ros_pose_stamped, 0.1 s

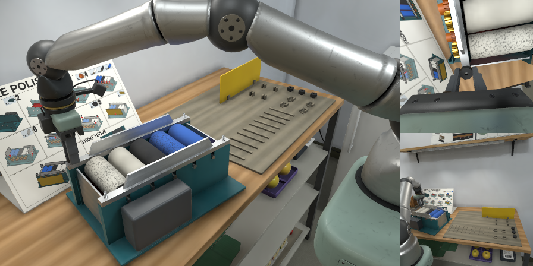R 653 344 971, 0 0 -100, -96 28 0, 25. Base. Camera 36 661 1408, 53 -68 -52, -79 -61 0
pose: {position: {x: 0.6526, y: 0.3438, z: 0.9707}, orientation: {x: -0.601, y: 0.799, z: -0.001, w: 0.001}}
gripper: {position: 0.0253}
base: {forward: 0.0000, left: 0.0000, turn_left: 0.000}

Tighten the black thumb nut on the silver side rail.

pose: {position: {x: 0.6534, y: 0.3444, z: 0.9707}, orientation: {x: -0.604, y: 0.797, z: 0.000, w: 0.002}}
gripper: {position: 0.0403}
